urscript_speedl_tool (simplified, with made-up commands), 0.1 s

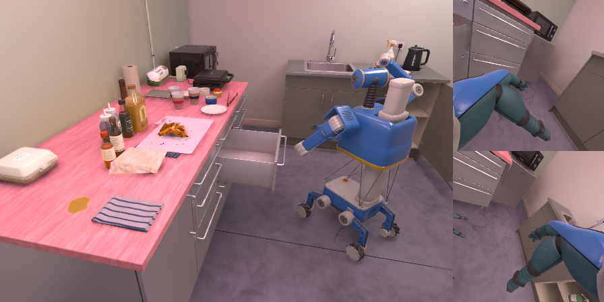R 1055 614 2135, 0 100 0, -52 0 85, 96, tips 15 -12 123, 21 106 124, 4 106 125. L 772 971 2105, 26 42 87, 96 0 -29, 96, tips 16 12 123, 21 -104 125, 4 -107 126. Base. Camera 1136, 0 49 87, 100 0 0

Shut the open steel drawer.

right: speedl(in_tool([0.000, 0.000, 0.000, 0.00, 0.00, 0.00]), a=5)
right: rq_move(0)
right: set_thumb([0.000, 0.000, 0.000])
right: set_index([0.000, 0.000, 0.000])
right: set_middle([0.000, 0.000, 0.000])
left: speedl(in_tool([0.000, 0.000, 0.000, 0.00, 0.00, 0.00]), a=5)
left: rq_move(0)
left: set_thumb([0.000, 0.000, 0.000])
left: set_index([0.000, 0.000, 0.000])
left: set_middle([0.000, 0.000, 0.000])
set_base([-0.144, 0.235, 0.26])
